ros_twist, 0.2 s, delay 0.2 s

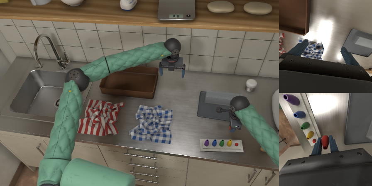R 648 -480 96, 1 -1 -100, 100 8 1, 24. L 875 -136 218, 0 0 -100, 0 -100 0, 110. Base. Camera -120 -258 1351, 58 19 -79, 20 -98 -10

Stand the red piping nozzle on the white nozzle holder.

right_twist: {linear: {x: -0.072, y: -0.041, z: -0.001}, angular: {x: 0.00, y: -0.01, z: 0.03}}
right_gripper: {position: 0.020}
left_twist: {linear: {x: 0.000, y: 0.000, z: 0.000}, angular: {x: 0.00, y: 0.00, z: 0.00}}
left_gripper: {position: 0.110}
cmd_vel: {linear: {x: 0.000, y: 0.000}, angular: {z: 0.00}}
